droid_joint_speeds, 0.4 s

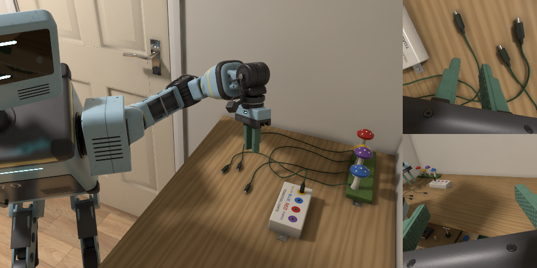R joints 107 60 -30 132 -63 42 -9, 405 -111 316, 23 97 -7, 97 -22 11, 110. L joints -47 42 114 109 -75 104 -99, 148 646 102, 29 -3 -96, -92 -28 -27, 25. Torso joints 252. Base. Camera 921 326 685, -82 18 -55, 21 98 1

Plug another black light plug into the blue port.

[0.00, 0.00, 0.00, 0.00, 0.00, 0.00, 0.00, 0.00, 0.07, -0.30, -0.31, -0.33, 0.69, 0.15, 0.52, 0.77, 0.000, 0.000, 0.000, 0.000]
